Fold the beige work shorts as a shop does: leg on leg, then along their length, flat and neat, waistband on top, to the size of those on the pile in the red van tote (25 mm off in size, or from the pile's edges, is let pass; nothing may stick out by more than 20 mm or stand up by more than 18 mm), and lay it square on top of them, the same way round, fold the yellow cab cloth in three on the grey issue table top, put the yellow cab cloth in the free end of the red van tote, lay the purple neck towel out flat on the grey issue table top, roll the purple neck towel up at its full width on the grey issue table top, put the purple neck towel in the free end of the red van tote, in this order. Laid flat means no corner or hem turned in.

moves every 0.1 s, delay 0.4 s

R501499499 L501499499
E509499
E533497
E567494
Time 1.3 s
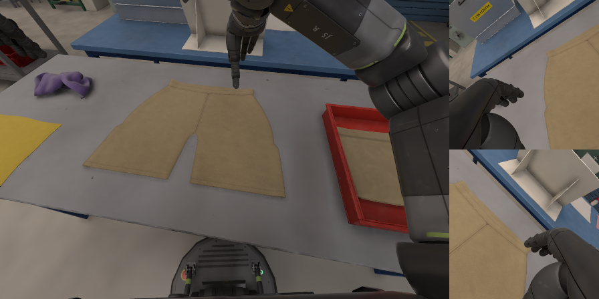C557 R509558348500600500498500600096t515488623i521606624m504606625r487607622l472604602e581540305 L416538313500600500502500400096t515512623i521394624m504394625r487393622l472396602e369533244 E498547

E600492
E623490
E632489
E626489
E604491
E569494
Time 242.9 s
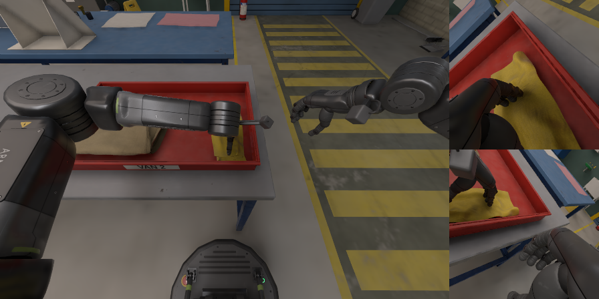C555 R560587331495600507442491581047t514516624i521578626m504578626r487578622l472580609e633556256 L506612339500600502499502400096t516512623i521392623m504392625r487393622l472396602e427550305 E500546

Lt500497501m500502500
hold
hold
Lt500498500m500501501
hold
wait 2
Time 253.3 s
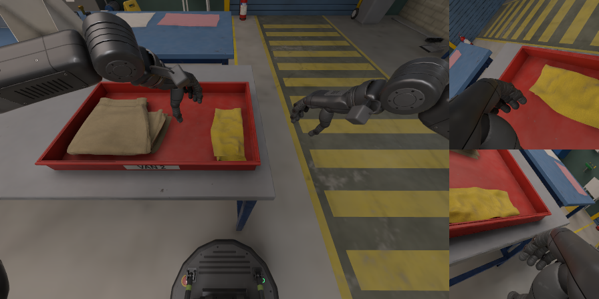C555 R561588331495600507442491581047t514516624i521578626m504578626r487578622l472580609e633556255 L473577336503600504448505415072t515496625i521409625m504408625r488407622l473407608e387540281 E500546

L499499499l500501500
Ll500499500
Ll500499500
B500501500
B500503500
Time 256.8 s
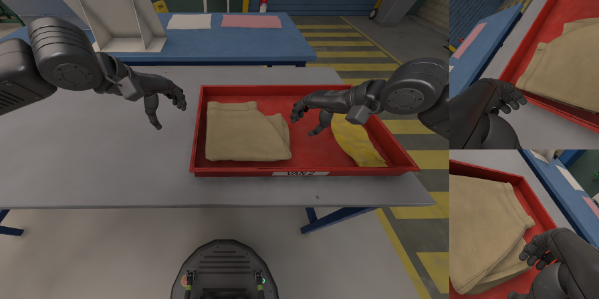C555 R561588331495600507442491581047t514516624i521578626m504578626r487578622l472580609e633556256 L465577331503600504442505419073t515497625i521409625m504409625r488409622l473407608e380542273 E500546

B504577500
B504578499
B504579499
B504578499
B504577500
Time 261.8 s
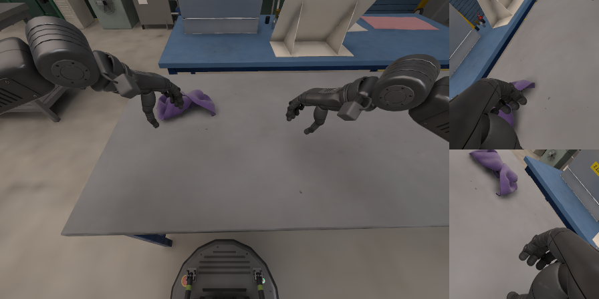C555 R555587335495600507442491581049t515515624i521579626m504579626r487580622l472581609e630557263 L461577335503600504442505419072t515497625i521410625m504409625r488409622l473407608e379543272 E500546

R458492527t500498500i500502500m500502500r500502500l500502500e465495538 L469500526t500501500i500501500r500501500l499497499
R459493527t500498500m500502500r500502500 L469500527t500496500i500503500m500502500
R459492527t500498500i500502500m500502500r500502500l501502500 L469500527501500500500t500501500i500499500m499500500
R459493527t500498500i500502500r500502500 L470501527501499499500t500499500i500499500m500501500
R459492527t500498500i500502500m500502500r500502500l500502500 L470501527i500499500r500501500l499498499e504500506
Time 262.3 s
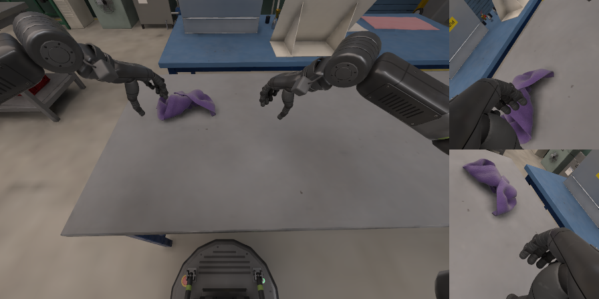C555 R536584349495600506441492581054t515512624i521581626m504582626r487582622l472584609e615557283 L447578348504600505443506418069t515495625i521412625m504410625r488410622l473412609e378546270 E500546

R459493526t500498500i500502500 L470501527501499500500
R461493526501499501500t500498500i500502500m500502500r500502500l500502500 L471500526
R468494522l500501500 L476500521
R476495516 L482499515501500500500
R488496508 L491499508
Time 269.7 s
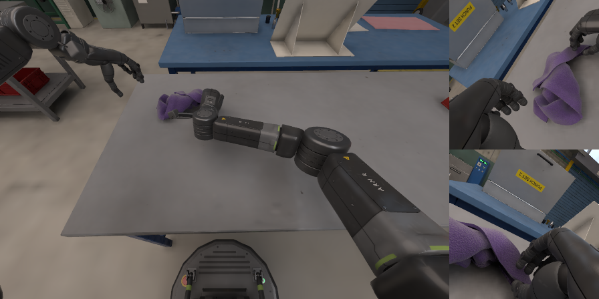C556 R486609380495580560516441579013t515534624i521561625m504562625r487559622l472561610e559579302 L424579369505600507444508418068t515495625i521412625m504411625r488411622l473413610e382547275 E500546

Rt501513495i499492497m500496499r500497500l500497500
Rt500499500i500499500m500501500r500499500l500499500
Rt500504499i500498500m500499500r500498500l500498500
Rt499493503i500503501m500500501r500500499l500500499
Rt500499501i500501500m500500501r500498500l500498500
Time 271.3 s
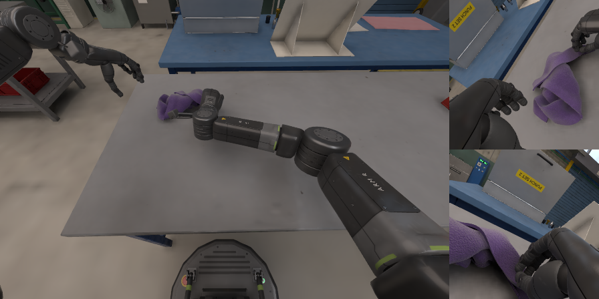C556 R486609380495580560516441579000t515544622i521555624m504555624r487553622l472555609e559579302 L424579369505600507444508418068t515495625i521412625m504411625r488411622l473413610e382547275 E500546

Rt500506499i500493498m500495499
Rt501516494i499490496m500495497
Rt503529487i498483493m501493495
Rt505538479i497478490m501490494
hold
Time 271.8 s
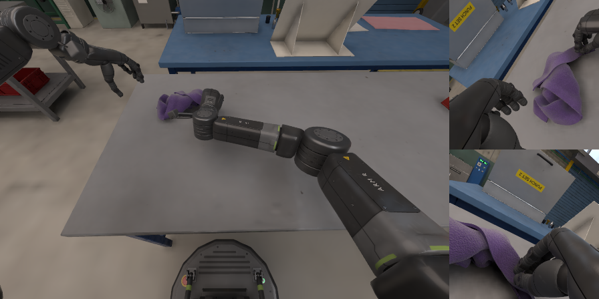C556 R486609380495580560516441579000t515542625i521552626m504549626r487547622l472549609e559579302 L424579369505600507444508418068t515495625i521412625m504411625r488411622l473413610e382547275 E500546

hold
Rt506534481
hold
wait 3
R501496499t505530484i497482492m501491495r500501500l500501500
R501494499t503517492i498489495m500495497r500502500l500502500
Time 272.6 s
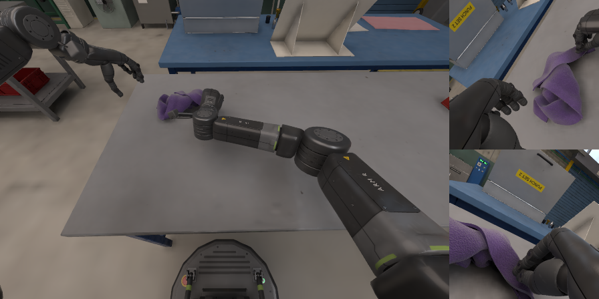C556 R486609380495580560516441579000t514548624i522550626m504549625r487547622l472549609e559579302 L424579369505600507444508418068t515495625i521412625m504411625r488411622l473413610e382547275 E500546

R501491498t502496499i500504500m499505499r500509500l500507500e500494502
R501491497t501495501i499501500m499502500r500505500l499505500e500493502
R500492497t501490501i500505500m500508501r500508500l500508500
R500495497t500494501i499501499m500503500r500502500l501503500
R500497497t500492500i499507500m500507500r500507500l501507500
R500498497t500498500i499501500m500501500r500501500l500502500
R501499497t500494500i500506500m500506500r500506500l500506500
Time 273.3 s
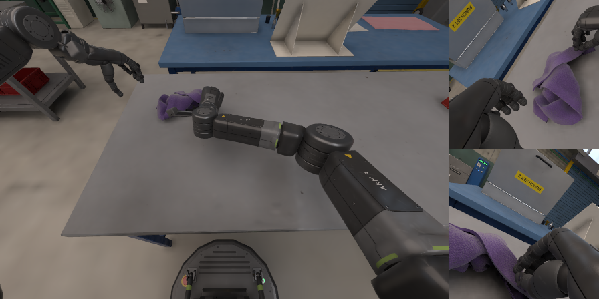C555 R486606380495580560516441579000t515542624i522554626m504553626r487554622l472556609e560577302 L424579369505600507444508418068t515495625i521412625m504411625r488411622l473413610e382547275 E500546

R501499496t500498500i500501500m500502500r500502500l500502500
R501499496t500493500i500507500m500507500r500507500l500507500
R501499496t500498500i500502500m500502500r500501500l500502500
R500500497t500494500i500506500m500506500r500506500l500506500
R500500497t500498500i500501500m500501500r500501500l500501500
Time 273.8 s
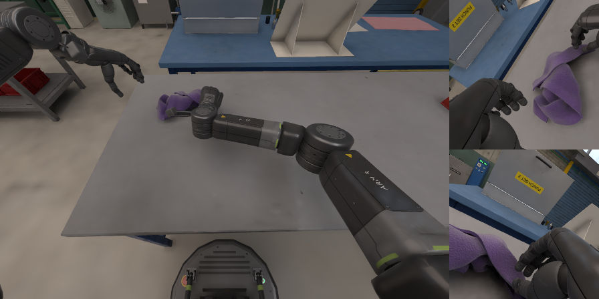C555 R486605379495580560516441579012t515534624i521560626m504560625r487561622l472563609e560577302 L424579369505600507444508418068t515495625i521412625m504411625r488411622l473413610e382547275 E500546

R500500497t500493500i500506500m500506500r500507500l500506500
R500499497t500498500i500501500m500501500r500501500l500501500
R501500497t500494500i500506500m500506500r500506500l500506500
R500500497t500499500i500501500m500501500r500501500l500501500
R500502497t500494500i500507500m500506500r500506500l500506500
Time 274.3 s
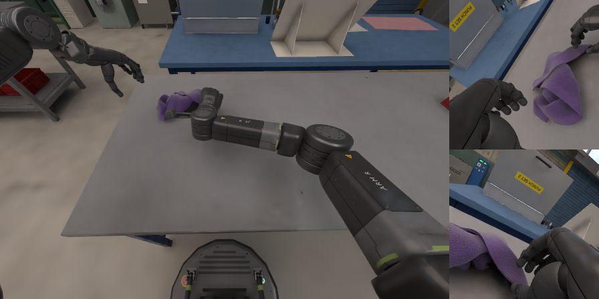C555 R486606378495580560516441579023t515527624i521566626m504566625r487567622l472569609e560578302 L424579369505600507444508418068t515495625i521412625m504411625r488411622l473413610e382547275 E500546

R500504498t500499500i500501500m500501500r500501500l500501500
R500506498t500494500i500506500m500506500r500506500l500506500
R500505498t501491500i500509500m500509500r500509500l501508500
R500503499
R501500499l500505499
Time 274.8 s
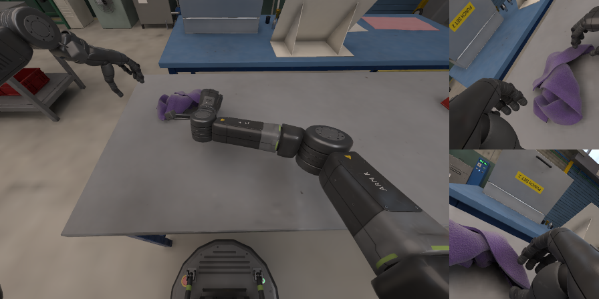C555 R485607377495580560516441579036t514522624i521573626m504572625r487573622l472575610e560579302 L424579369505600507444508418068t515495625i521412625m504411625r488411622l473413610e382547275 E500546

Rt500498500
Rl500501500
hold
hold
R501499504
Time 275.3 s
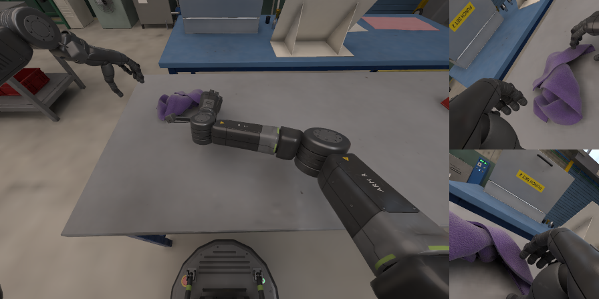C555 R485609377495580560516441579054t515513624i521581626m504581625r487582622l472584609e559580301 L424579369505600507444508418068t515495625i521412625m504411625r488411622l473413610e382547275 E500546

R501499508
R500499514
R500499517
R500499518
R501499515e492494502
R501499512t500499500
R501499508
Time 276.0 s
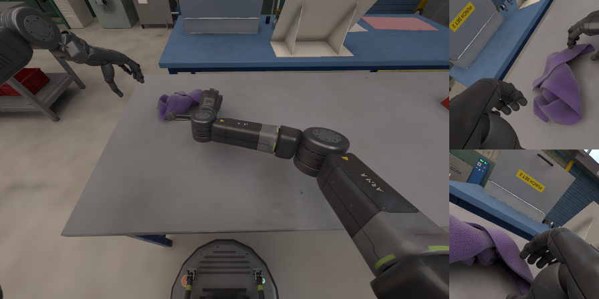C555 R485609381495580560516441579054t515513624i521581626m504581625r487582622l473584609e557579302 L424579369505600507444508418068t515495625i521412625m504411625r488411622l473413610e382547275 E500546

R500499504
hold
hold
Rt500501500i500498500m500498500r500498500l500498500
Rt500505500
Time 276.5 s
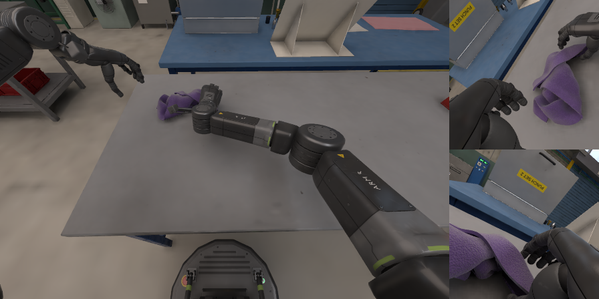C555 R485609387495580560516442580053t515513624i521581626m504581625r487582622l473584609e555577302 L424579369505600507444508418068t515495625i521412625m504411625r488411622l473413610e382547275 E500546

R501498499t501513499i500494499m500497499r500496500l500496500
R501496499t501524496i500488498m500493499
R501495499t502525494i500486497m500491498r500495500l500495500
R502494499t499494501i500500501m500497500l500497500
R502494498t499495502i500500501r500493500l500493500
R501494498t500501500i500497500m500499500r500493500l500493500
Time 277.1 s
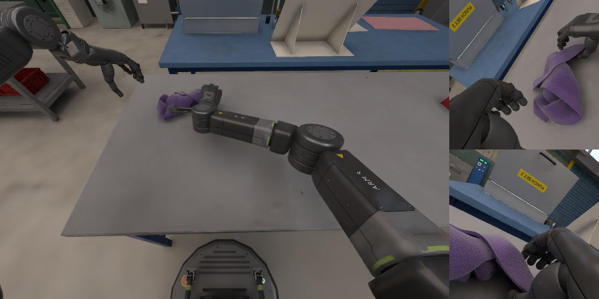C556 R485609387495580560516441579035t516526623i521574625m504577625r487578622l473580609e555577302 L424579369505600507444508418068t515495625i521412625m504411625r488411622l473413610e382547275 E500546

Rt501514496i500492498m500496499
R500496498t502523492i499488497m500493499r500497500l500497500
R501496497t499492503i500500501m500498501r500497500l500497500
R501496497m500498502
R501497497i500506501m500497501r500496500l500496500
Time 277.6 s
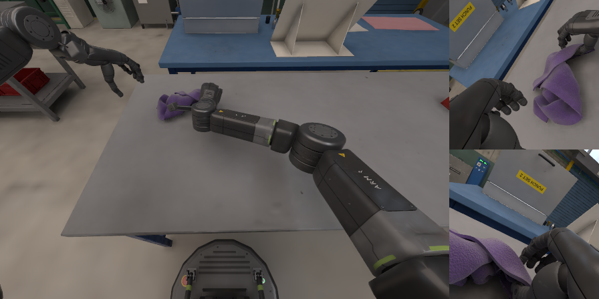C555 R485607387495580560516441579018t516535621i521566624m504571624r487569622l472571609e555577302 L424579369505600507444508418068t515495625i521412625m504411625r488411622l473413610e382547275 E500546

R500497497i500504501m500496500
R500497497t500506499i500498500m500499500r500496500l500497500
R501498497t502520494i500489498m500497499
R501498497t500501500i500499500m500498500
Rt500495501i500500501m500499500l500499500
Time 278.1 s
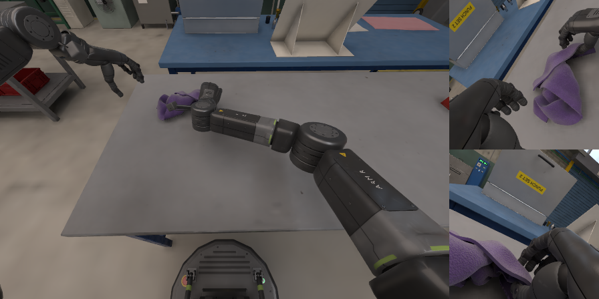C555 R485606386495580560516441579024t515528624i521568625m504566625r487564622l472566610e555576303 L424579369505600507444508418068t515495625i521412625m504411625r488411622l473413610e382547275 E500546

Rt500505499i500497499m500497499r500498500l500497500
Rt502522492i500488496m500494498
Rt503526489i499486495m500493497r500498500
Rt502516493i499491497m500495499r500498500l500498500
Rt501511496i500493498m500497500r500498500l500498500
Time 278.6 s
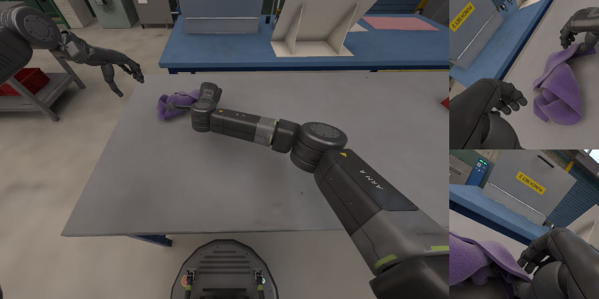C555 R485605385495580560516441579013t515535623i521563625m504563625r487561622l472563609e556576303 L424579369505600507444508418068t515495625i521412625m504411625r488411622l473413610e382547275 E500546

Rt501506498i500494499m500499500
Rt500503499i500495499m500499500r500498500l500498500
Rt500501500i500497500r500498500
Rt500499501i500498500m500500501
hold
Rt500498501i500499500r500501500l500501500
Rt499496501i500501500
Rt500502500i500498500m500499500r500498500l500498500
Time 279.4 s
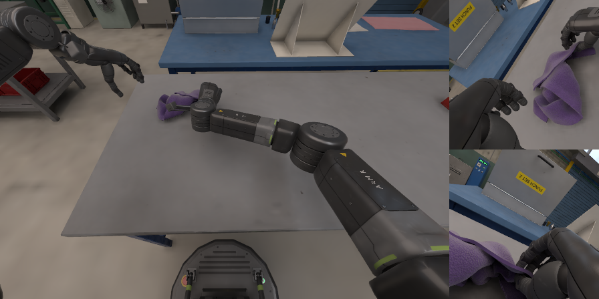C555 R485605385495580560516441579005t516539623i521559625m504559625r487557622l472559609e556576303 L424579369505600507444508418068t515495625i521412625m504411625r488411622l473413610e382547275 E500546

Rt501508498i500496499m500497499
Rt501510497i500495499
Rt501513495i500493497m501496498r500498500l501498500
Rt502518492i499489496m501495498
Rt503524488i499486494m501494497
Rt504529484i499483493m500493497
Ri499482493
Rm500493497
Rt504529484
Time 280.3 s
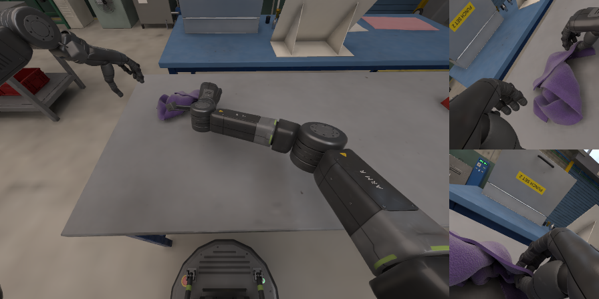C555 R485605385495580560516441579000t516543623i521558625m504555624r487553622l473555610e556576303 L424579369505600507444508418068t515495625i521412625m504411625r488411622l473413610e382547275 E500546

Ri500481492m501493497r500499500l500499500
hold
Rt505530484
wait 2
R501494499500499500500
R501488498
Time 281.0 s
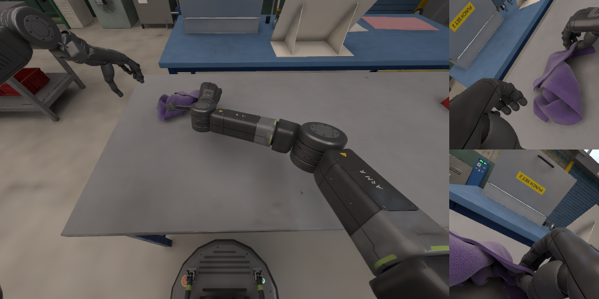C555 R485605385495580560516441579000t514543622i517558625m504555623r487553622l473555610e556576303 L424579369505600507444508418068t515495625i521412625m504411625r488411622l473413610e382547275 E500546

R502480496499497501500
R503474495498496501500e511486504
R505470494498495501500e514483505
R505469492498495500500
R506471490497495501500
R507471489496494501500
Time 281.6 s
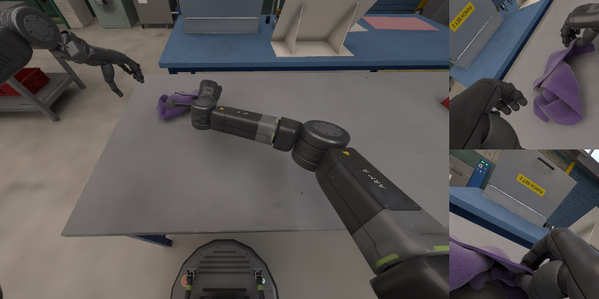C556 R485601384493580559514442580000t514544623i517558625m504555624r487552622l473554609e559574303 L424579369505600507444508418068t515495625i521412625m504411625r488411622l473413610e382547275 E500546

R511472488496494502500
R513473486495493502500
R514474484495493502500e524486499
R515475483496493501500e524485498
R515476483496493501500e524486497
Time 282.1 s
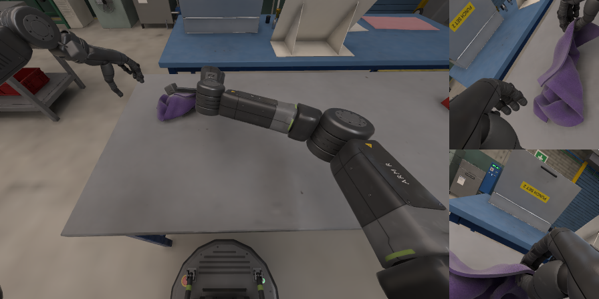C556 R487587380487583554508446584000t514544623i517558625m504555624r487552622l473554609e567567304 L424579369505600507444508418068t515495625i521412625m504411625r488411622l473413610e382547275 E500546

R516477483495493501500
R516478483495493502500
R516479483495493502500
R517480482495493501500
R518481482495493501500
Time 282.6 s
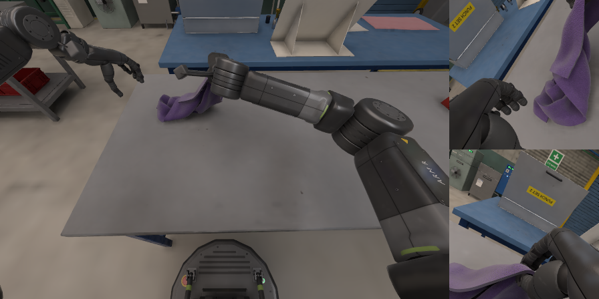C556 R493576373479586546499453588000t514544623i517558625m504555624r487552622l473554609e579560303 L424579369505600507443508418068t515495625i521412625m504411625r488411622l473413610e381547275 E500546

R516483484495494501500
R513487487496495501500
R508492492
R504496496499498500500
R502498498
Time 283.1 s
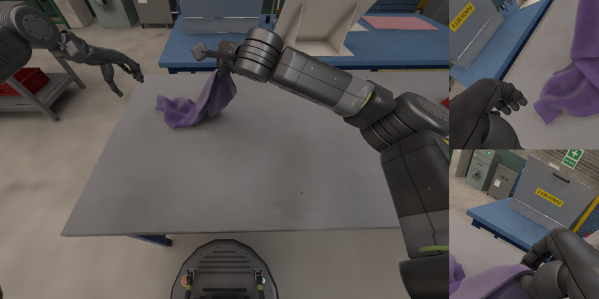C556 R500567364472589536489460591000t514544623i517558625m504555624r487552622l473554609e590556300 L424579369505600507444508418068t515495625i521412625m504411625r488411622l473413610e381547275 E500546

hold
hold
hold
hold
hold
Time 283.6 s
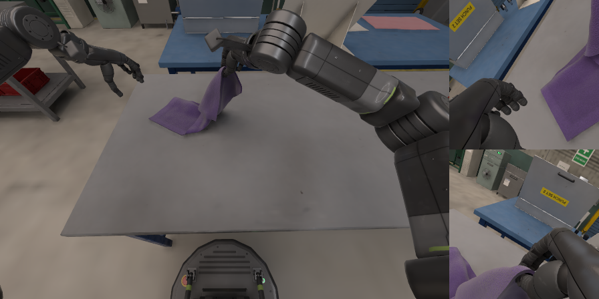C556 R503564362471590532486463592000t514544623i517558625m504555624r487552622l473554609e592555299 L424579369505600507444508418068t515495625i521412625m504411625r488411622l473413610e381547275 E500546

R502499500
hold
hold
hold
hold
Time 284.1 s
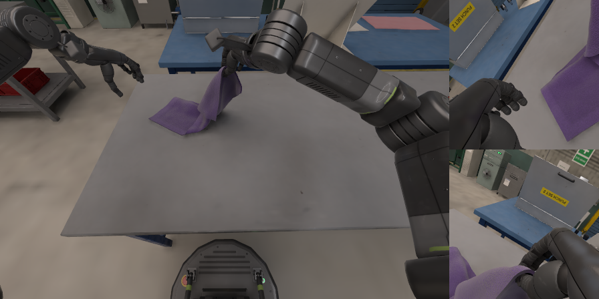C556 R503564362471590532486463592000t514544623i517558625m504555624r487552622l473554609e592555299 L424579369505600507444508418068t515495625i521412625m504411625r488411622l473413610e381547275 E500546

hold
hold
hold
R500495499501501500500 L501496498500498498500
R500490500 L501494497500496495500
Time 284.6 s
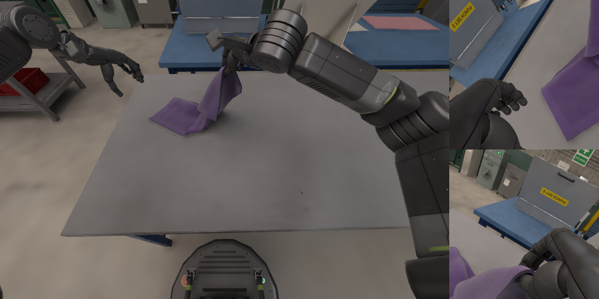C556 R503564362471590532486463592000t514544623i517558625m504555624r487552622l473554609e593555299 L424579369505600507444508418068t515495625i521412625m504411625r488411622l473413610e381547275 E500546

R499484502501502500500e496489502 L502491496500494491500
R499481503501502499500 L502489495500492488500t500501500i500501500r500501500l500497499
R499479504502502499500 L503487495500491487500t500496500i500503500m500501500
R499478504502502499500 L504488495499491487500t500499500i500501500
R500478504502503500500 L505488495500491487500
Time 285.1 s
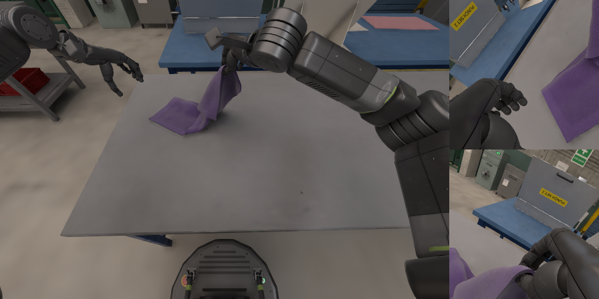C556 R503562362471590533487462592000t514544623i517558625m504555624r487552622l473554609e592553299 L424578368509599507447511416068t515495625i521412625m504411625r488411622l473413610e380548273 E500546

R500478504502503500500 L506488495500491486500m500501500
R500479504502503499500 L506488494500491486500
R500478503502502499500 L506488494499491486500l499499500
R501478503502502499500 L506488494499491487500
R500478503502502500500 L507488494499491487500i500501500r500501500
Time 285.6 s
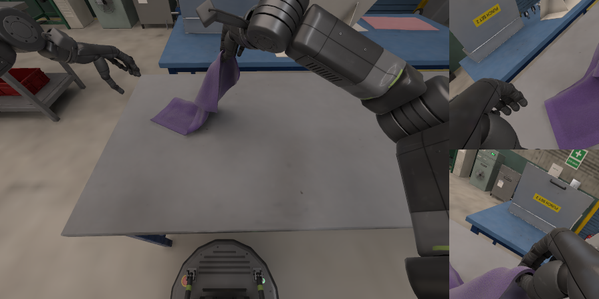C555 R502553365473589536490460591000t514544623i517558625m504555624r487552622l473554609e588548301 L427573367529595509463520409066t515493625i521413625m504412625r488412622l473412609e377549268 E500546

R500479504502503500500 L507488495500492487500e495498491
R501479504502503499500e494485500 L507489495500492487500
R501479504502502499500 L507488494500491487500
R501478503502502499500 L508488494499491487500
R501479503502502500500 L508488494500491486500m500501500
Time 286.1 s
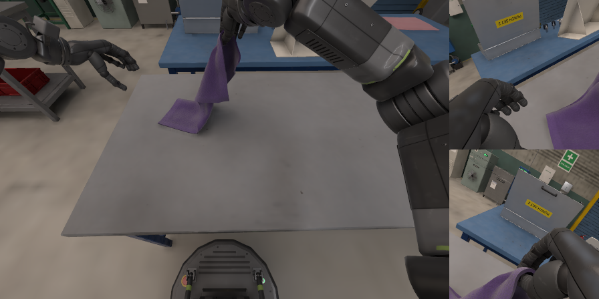C555 R502543367476588540493457590000t514544623i517558625m504555624r487552622l473554609e584542302 L430567364548587514482525405066t515493625i521413625m504413625r488412622l472411609e374550263 E500546

R501479503502503500500 L509489494500491486500
R501480503502503499500 L509489494500491487500
R501479503502503499500 L510489494499491487500
R502478503502502499500 L511489494499491487500t500499500
R502479503502502499500 L511489494499491487500
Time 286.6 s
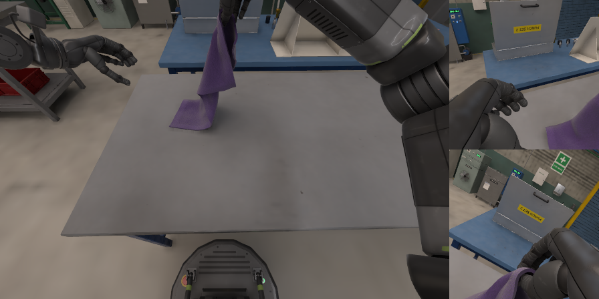C555 R502533370479587544496455589000t514544623i517558625m504555624r487552622l473554609e581536302 L434562363563574522502526404065t515493625i521414625m504413625r488413622l472411609e371550258 E500546

R503479503502502499500 L512489494500491487500
R503479504502503499500 L513489494500491486500t500501500r500501500l500501500
R503479503502503500500 L514489494499491486500t500499500l500499500
R503479503502503500500 L514488494499491486500l500500499
R504480503502502499500e494486496 L514489494499491487500t500499500l501500500
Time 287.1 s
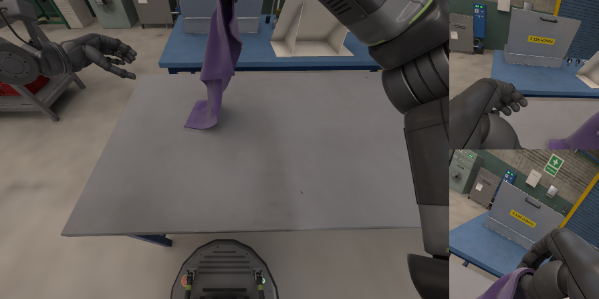C555 R502524372482587547499452588000t514544623i517558625m504555624r487552622l473554609e577530301 L438557361574560531522523405064t515493625i521414625m504414625r488413622l472411609e370550255 E500546

R504480503502502499500 L515489494500491487500t500501500l500501500
R504480503502502499500 L516489494500491486500t500500499m500501500
R504480503502503500500 L516489494500491486500t500500499
R505479503502503499500 L517489494499491486500t500499500
R505480502 L516489494499492487500e505504511
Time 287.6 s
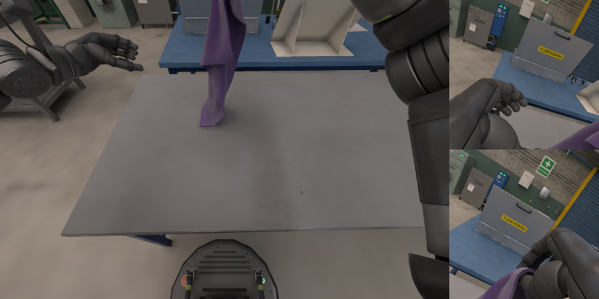C556 R503514374485585550502450586000t514544623i517558625m504555624r487552622l473554609e574524300 L445551359580543542540515410064t515492625i521414625m504414625r488413622l473411609e370551255 E500546

R504483501501502499500 L514490495500493489500e505501510
R503487501 L511493496500495492500
R502493500501501500500 L506495497500497495500
R502497500 L503498498
hold
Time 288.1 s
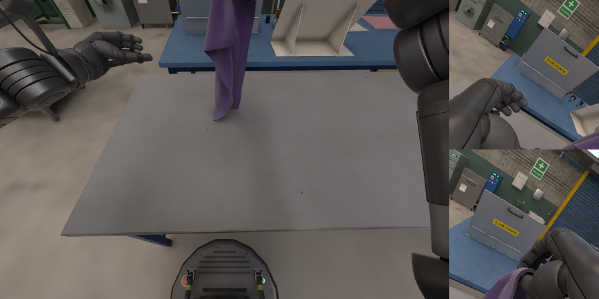C556 R505505376488584552504448585000t514544623i517558625m504555624r487552622l473554609e570519299 L452546357580525554555503417063t515492624i521414625m504414625r488413622l472412609e372553259 E500546

hold
hold
hold
hold
R501498498
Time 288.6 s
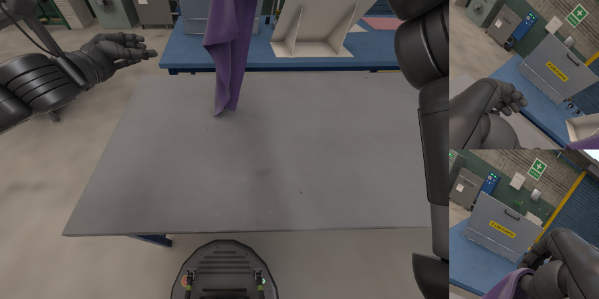C555 R505504377489584553505447585000t514544623i517558625m504555624r487552622l473554609e569518299 L454545356580521557558500419063t515492624i521414625m504414625r488413622l472412609e372554260 E500546

hold
hold
hold
E500491
E500469
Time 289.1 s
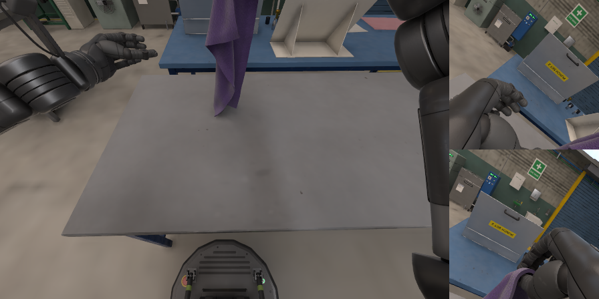C555 R506503377489584553505447585000t514544623i517558625m504555624r487552622l473554609e569518299 L454545356580521557558500419063t515492624i521414625m504414625r488413622l472412609e372554260 E500546

E500441
E500424
E500429
hold
hold
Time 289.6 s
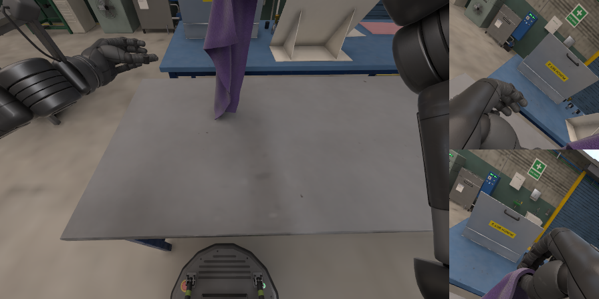C552 R505505376489584553505447585000t514544623i517558625m504555624r487552622l473554609e569520298 L454546356580521557558500419063t515492624i521414625m504414625r488413622l472412609e372555259 E500542

hold
hold
hold
hold
hold
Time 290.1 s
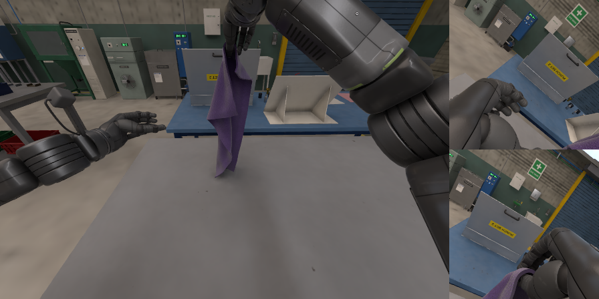C536 R505511374489584553505447585000t514544623i517558625m504555624r487552622l473554609e569526296 L453552353580521557558500419063t515492624i521414625m504414625r488413622l472412609e372562256 E500526

hold
hold
hold
hold
hold
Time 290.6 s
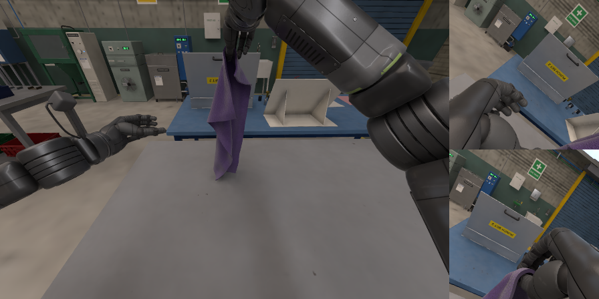C535 R505511374489584553505447585000t514544623i517558625m504555624r487552622l473554609e569526296 L453553353580521557558500419063t515492624i521414625m504414625r488413622l472412609e372562256 E500526

hold
hold
hold
hold
hold
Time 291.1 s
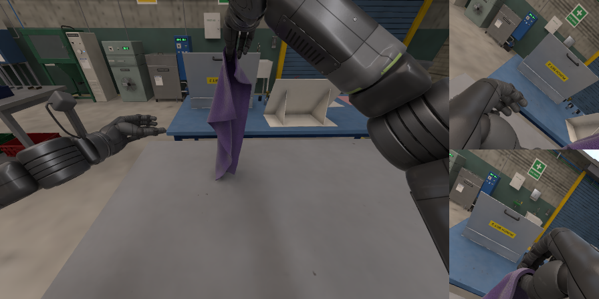C535 R505511374489584553505447585000t514544623i517558625m504555624r487552622l473554609e569526296 L453553353580521557558500419063t515492624i521414625m504414625r488413622l472412609e372562256 E500526

hold
hold
hold
hold
hold
